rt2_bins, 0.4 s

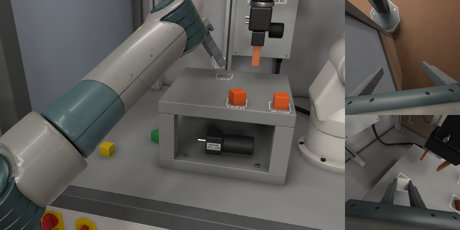R 834 -386 270, 32 -47 -83, -82 -57 1, 34. L 624 239 390, 0 0 -100, 0 100 0, 128. Camera -177 -596 537, 85 31 -41, 35 -94 0

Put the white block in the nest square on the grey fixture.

0 134 121 123 127 127 128 215 128 128 128 128 128 128 0
